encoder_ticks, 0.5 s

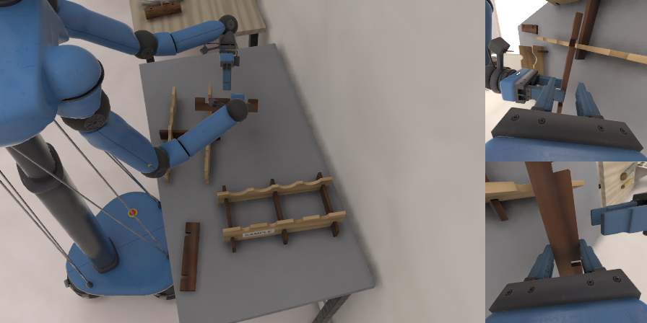R joints -7 13 89 36 -74 36, 594 -26 156, 35 61 -71, 36 61 70, 49. L joints -4 41 51 42 -110 -18, 585 42 197, -35 -61 -71, 35 61 -71, 40. Torso joints 816. Base. Camera 76 -939 1383, 28 47 -84, 87 -49 2
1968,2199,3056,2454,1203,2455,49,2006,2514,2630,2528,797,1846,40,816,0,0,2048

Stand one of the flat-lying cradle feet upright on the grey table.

1970,2199,3055,2458,1205,2453,37,1994,2504,2626,2527,816,1845,30,816,0,0,2048
